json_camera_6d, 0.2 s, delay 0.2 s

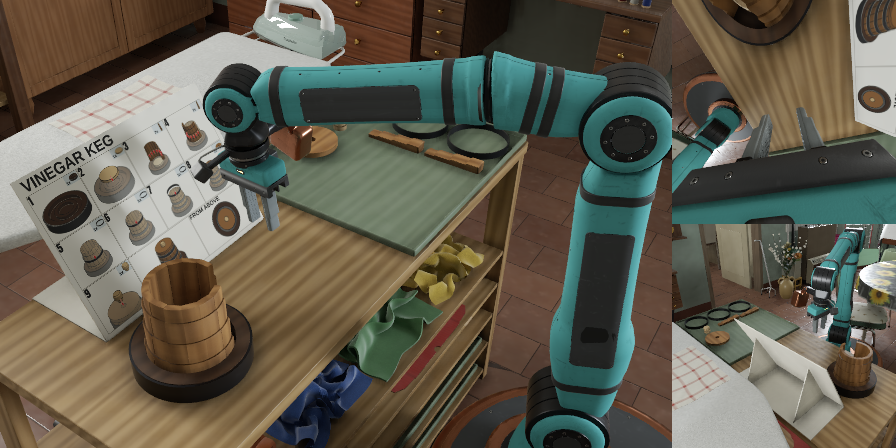R -121 -10 1288, 12 79 60, -75 -33 58, 35. Camera 938, 0 -80 -60
{"arm": {"position": [-0.121, -0.010, 1.288], "rotation": [-0.653, 0.517, -0.553, -0.748, -0.326, 0.578], "gripper": 0.035}}

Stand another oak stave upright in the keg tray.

{"arm": {"position": [-0.074, -0.068, 1.406], "rotation": [-0.847, 0.444, -0.292, -0.486, -0.423, 0.765], "gripper": 0.035}}
